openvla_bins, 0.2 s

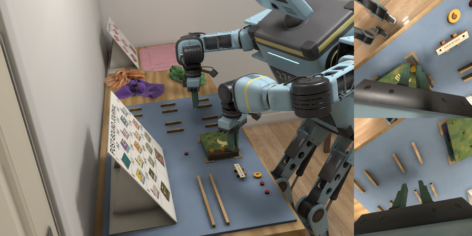R 77 -62 1599, 9 89 44, -10 45 -89, 29. L 198 97 1368, 8 89 44, -64 39 -66, 16. Base. Camera 763, -9 -89 -44

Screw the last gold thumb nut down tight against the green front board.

128 128 128 128 128 128 68 128 128 128 128 139 133 21 128 128 128
